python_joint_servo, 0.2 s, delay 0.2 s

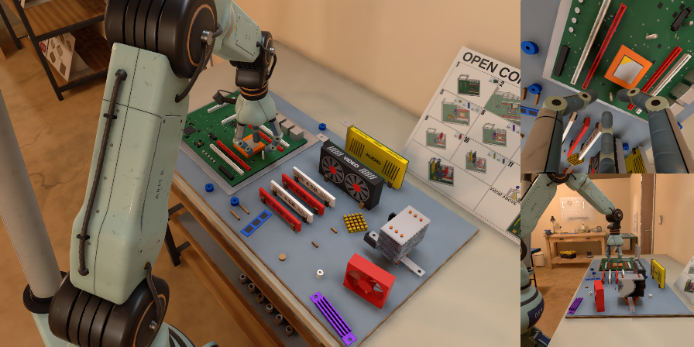R joints -31 20 99 -8 51 37, 411 249 72, 2 -1 -100, 100 -2 2, 34, tips 0 -25 146, 22 12 147, -22 12 146. Torso joints 208. Base. Camera -29 -344 726, 42 56 -71, 78 -63 -4
arm.servo_j([-0.544, 0.357, 1.737, -0.136, 0.888, 0.639])
arm.gripper.move(0.034)
arm.move_thumb(0.000, -0.025, 0.146)
arm.move_index(0.022, 0.012, 0.147)
arm.move_middle(-0.022, 0.012, 0.146)
torso.move(0.208)
base.move(0.000, 0.000, 0.000)

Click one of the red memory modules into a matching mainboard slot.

arm.servo_j([-0.436, 0.229, 1.942, -0.110, 0.797, 0.523])
arm.gripper.move(0.012)
arm.move_thumb(0.000, -0.013, 0.143)
arm.move_index(0.008, 0.005, 0.142)
arm.move_middle(-0.009, 0.005, 0.142)
